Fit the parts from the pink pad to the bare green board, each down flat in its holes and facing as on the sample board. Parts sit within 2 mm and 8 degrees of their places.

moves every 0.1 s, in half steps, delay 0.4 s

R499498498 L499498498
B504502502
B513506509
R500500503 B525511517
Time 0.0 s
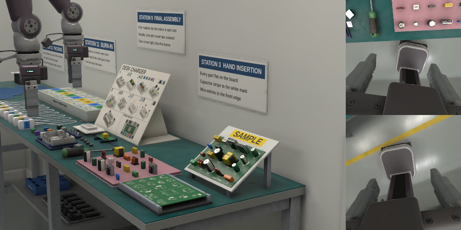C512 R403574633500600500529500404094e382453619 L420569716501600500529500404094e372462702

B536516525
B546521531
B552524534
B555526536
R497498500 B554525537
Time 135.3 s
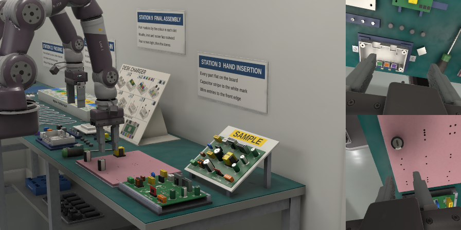C512 R447616688501600500586499550035e427494672 L407600791501600501551500414094e377488760

R497512500
hold
hold
hold
hold
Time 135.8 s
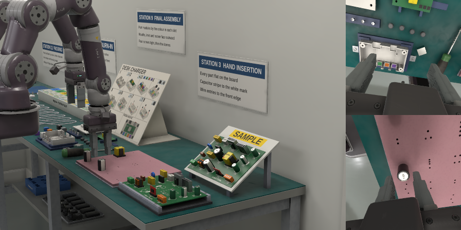C512 R441624698500600500586500550035e426500681 L407600791501600500551500414094e377488760

R500500497
hold
R500498497
hold
hold
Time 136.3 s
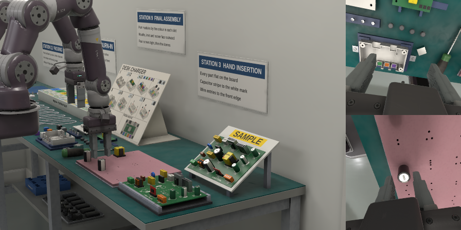C512 R441624698500600501586499550035e426501681 L407600791501600500551500414094e377488760

hold
R499514498
R499528498
R499528498
R499520498
R499512498
hold
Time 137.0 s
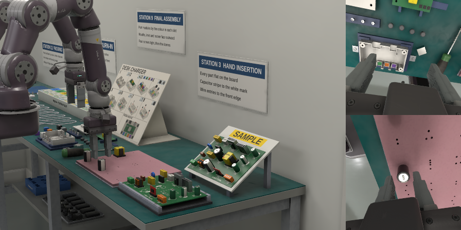C512 R441625698500600501586499550035e427502682 L407600791501600500551500414094e377488760

hold
hold
R499498498500500500484
hold
hold
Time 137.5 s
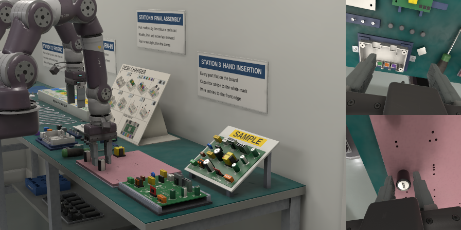C512 R441631698500600501586499550035e429506684 L407600791501600500551500414094e377488760

hold
R500492497
R500480497500500500494
R499462496
R501444494
R514442475
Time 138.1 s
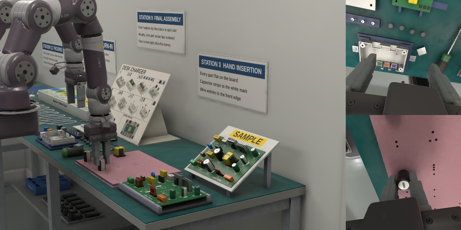C512 R441631698500600501586499550024e429506684 L407600791501600500551500414094e377488760

R535452443
R552468418
R558484409
R558496406
R558500406
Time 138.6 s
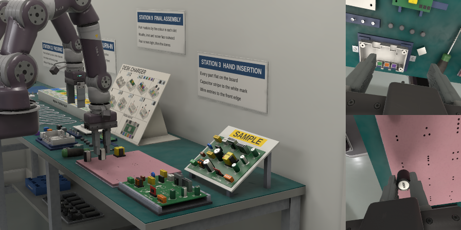C512 R442620695500600501586499551024e426497678 L407600791501600500551500414094e377488760

R559500408
R558498406
R558500406
R558502406
R556506410
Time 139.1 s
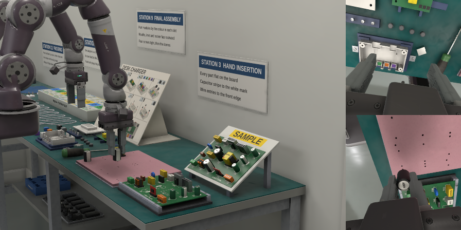C512 R458615672500600502586499551024e434494661 L407600791501600500551500414094e377488760

R550514419
R539526438
R524536461
R512534479
R504526492
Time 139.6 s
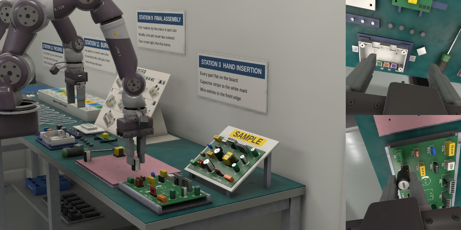C512 R474616647500600501586499551024e442497644 L407600790501600500551500414094e377488760

R499516498
hold
hold
hold
hold
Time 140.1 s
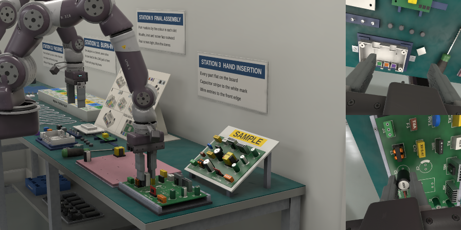C512 R480624638500600500586500551024e449505638 L407600790501600501551500414094e377488760

hold
R497502500
R497504500
R498506501
R500506500
R499506498
R497506500
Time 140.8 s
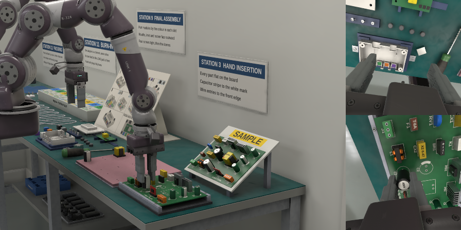C512 R480625638500600500586499551024e449505638 L407600790501600501551500414094e377488760

R497504500
hold
hold
R499500498500500500510
R499500498500500500508
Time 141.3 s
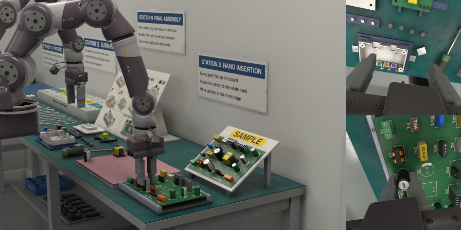C512 R480627638500600500586499550024e450507638 L407600791501600500551500414094e377488760

hold
hold
hold
hold
hold
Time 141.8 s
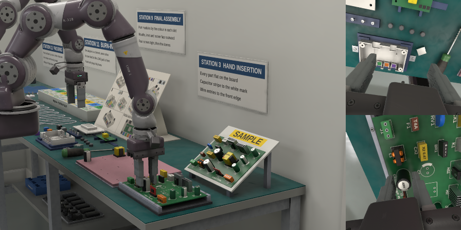C512 R480628638500600500586499551032e450507638 L407600790501600501551500414094e377488760

hold
R496498501
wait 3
R500486500
R498468501
R494450509
R490440524500500500508
R481450558
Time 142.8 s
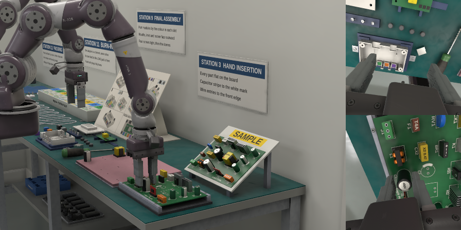C512 R480628638500600500586499551032e450507638 L407600790501600501551500414094e377488760

R472468592
R468484609
R467494615
R464498615
R464500615
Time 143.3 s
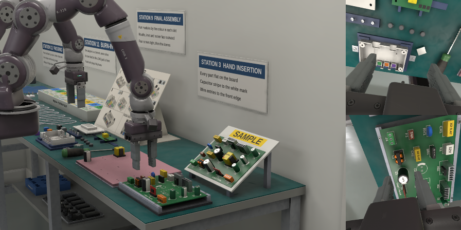C512 R478616644501600500586499551040e444498643 L407600790501600501551500414094e377488760

R466500613
R466500613
R465498616
R465500616
R467500615
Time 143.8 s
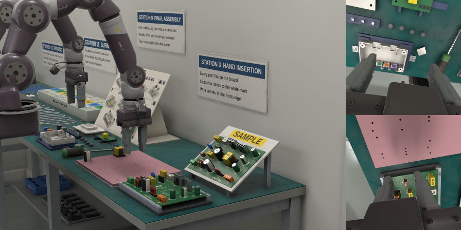C512 R469614675501600500586500550040e438496662 L407600791501600501551500414094e377488760

R467500615
R467500615
R466504613
R469514604
R474526588
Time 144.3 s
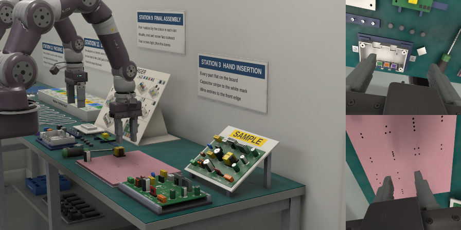C512 R460614707500600500586500550040e431499680 L407600791501600501551500414094e377488760

R483538554
R493546525
R497538507
R497524500
R499510498
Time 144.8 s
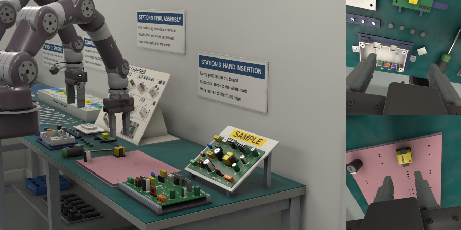C512 R452616735500600500586500551040e426508696 L407600791501600500551500414094e377488760

R499502498
hold
hold
hold
hold
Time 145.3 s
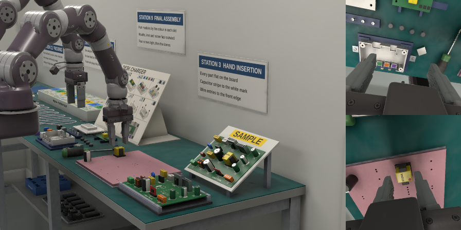C512 R451625739500600501586500551040e426515700 L407600791501600500551500414094e377487760

R502498496
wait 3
R498514497
R498526497
R499528498
R502520499
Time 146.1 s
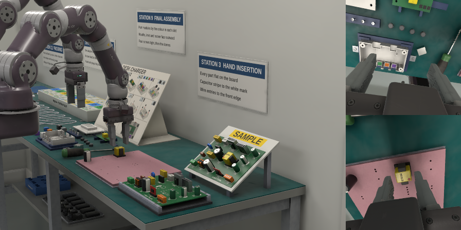C512 R451625739500600501586500551040e427515699 L407600791501600500551500414094e377488760

R500512497
hold
R498498497
hold
R499498498502500499484
